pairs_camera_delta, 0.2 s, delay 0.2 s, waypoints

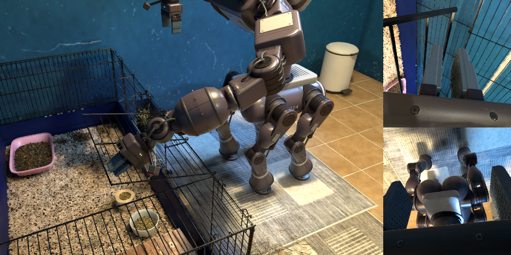R -87 -429 1470, 0 84 54, -43 -49 76, 94. L -224 118 1003, -77 64 -1, -48 -59 -65, 14. Camera 1316, 1 -84 -54

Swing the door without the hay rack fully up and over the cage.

R: position x=+0 y=+0 z=+1 rotation rx=+0.0 ry=-0.1 rz=+0.2 | L: position x=+54 y=-68 z=-16 rotation rx=+0.0 ry=+0.2 rz=-0.3 grip=+40
